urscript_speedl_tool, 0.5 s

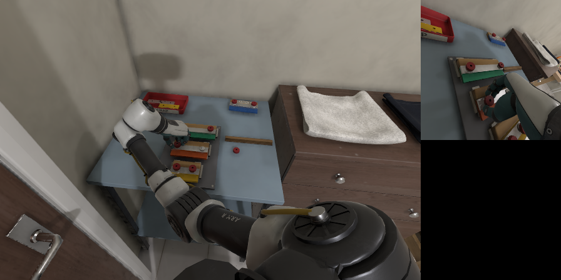R -116 555 522, 0 100 0, 81 0 58, 23, tips 14 26 124, 24 64 126, 6 65 125, -10 43 56, -22 41 51. Base. Head -39 44. Camera 611, 1 72 70, 100 -2 0

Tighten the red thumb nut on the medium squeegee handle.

speedl(in_tool([-0.001, 0.000, -0.001, 0.01, 0.00, -2.07]), a=5)
rq_move(161)
set_thumb([0.001, -0.005, 0.000])
set_index([-0.002, 0.012, -0.001])
set_middle([0.000, 0.009, 0.000])
set_ring([0.000, -0.006, 0.010])
set_little([0.001, -0.004, 0.010])
set_base([0.000, 0.000, 0.000])
set_head([0.00, 0.00])
